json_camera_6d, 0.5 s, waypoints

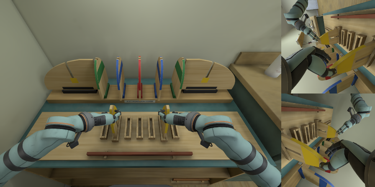R 118 83 524, 0 -18 98, -100 0 0, 30, tips 13 18 104, 18 60 105, 3 61 105. L -126 85 524, 0 -17 99, -100 0 0, 30, tips 13 -19 104, 18 -61 105, 3 -61 105. Base. Head 0 42. Camera 650, 0 -68 -73
{"right": {"position": [0.118, 0.083, 0.524], "rotation": [0.000, 0.984, 0.177, -1.000, 0.000, -0.005], "gripper": 0.030, "thumb": [0.013, 0.018, 0.104], "index": [0.018, 0.060, 0.105], "middle": [0.003, 0.061, 0.105]}, "left": {"position": [-0.126, 0.085, 0.524], "rotation": [0.000, 0.985, 0.171, -1.000, 0.000, 0.001], "gripper": 0.030, "thumb": [0.013, -0.019, 0.104], "index": [0.018, -0.061, 0.105], "middle": [0.003, -0.061, 0.105]}, "base": [0.000, 0.000, 0.000], "head": [0.002, 0.735]}

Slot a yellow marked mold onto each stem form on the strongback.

{"right": {"position": [0.117, 0.113, 0.565], "rotation": [0.006, 0.984, 0.176, -1.000, 0.006, 0.001], "gripper": 0.017, "thumb": [0.013, 0.025, 0.104], "index": [0.018, 0.053, 0.105], "middle": [0.003, 0.053, 0.105]}, "left": {"position": [-0.125, 0.115, 0.565], "rotation": [0.002, 0.985, 0.172, -1.000, 0.001, 0.002], "gripper": 0.015, "thumb": [0.013, -0.026, 0.104], "index": [0.018, -0.054, 0.105], "middle": [0.003, -0.050, 0.105]}, "base": [0.000, 0.000, 0.000], "head": [0.003, 0.735]}
